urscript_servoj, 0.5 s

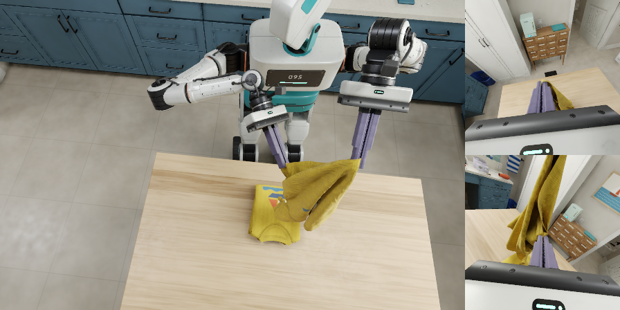R joints 106 45 -70 130 56 -77 46, 505 -71 349, 87 35 -35, 47 -81 35, 3. L joints 139 6 -81 46 88 -91 33, 583 54 557, 77 -11 -63, -15 -99 -2, 2. Torso joints 314. Base. Camera 831 -217 1155, -40 0 -92, -1 100 0
servoj([1.8472, 0.7916, -1.2155, 2.2763, 0.9727, -1.3416, 0.7955]) # right
rq_move(250) # right
servoj([2.4322, 0.1107, -1.4199, 0.8045, 1.5364, -1.5954, 0.5795]) # left
rq_move(251) # left
set_torso([0.314])
set_base([0.000, 0.000, 0.0000])

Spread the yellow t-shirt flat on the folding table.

servoj([1.9452, 0.9316, -1.1455, 2.0779, 1.3729, -1.2757, 0.2163]) # right
rq_move(255) # right
servoj([2.4250, 0.1569, -1.4135, 0.8622, 1.5459, -1.6215, 0.6307]) # left
rq_move(255) # left
set_torso([0.316])
